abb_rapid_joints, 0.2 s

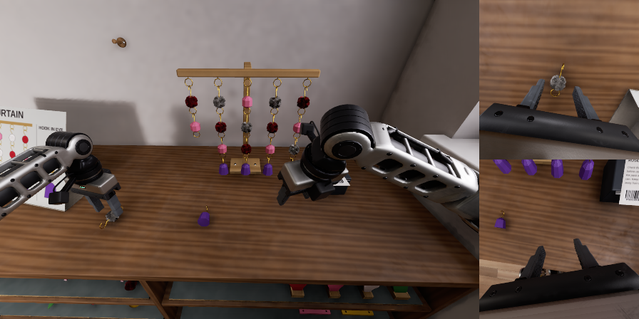R joints 47 60 -38 136 66 -104 -121, 376 -241 930, 34 0 -94, 0 -100 0, 56. L joints 71 25 -66 57 67 -93 -5, 577 217 825, 0 0 -100, 54 84 0, 56. Torso joints 359. Base. Head -18 35. Camera 123 -27 1249, 78 -25 -58, -31 -95 0
T_ROB_R: MoveAbsJ [46.9,60.0,-38.0,136.0,66.0,-104.0,-120.6], vmax, fine, tool0;
T_ROB_R: g_MoveTo 56.0;
T_ROB_L: MoveAbsJ [70.5,25.2,-65.9,56.8,66.9,-93.0,-5.4], vmax, fine, tool0;
T_ROB_L: g_MoveTo 55.7;
Set_torso [358.6];
Set_base [0.0,0.0,0.0];
Set_head [-17.9,35.2];

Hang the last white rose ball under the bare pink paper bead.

T_ROB_L: MoveAbsJ [68.5,24.7,-66.4,55.9,66.0,-90.4,-7.4], vmax, fine, tool0;
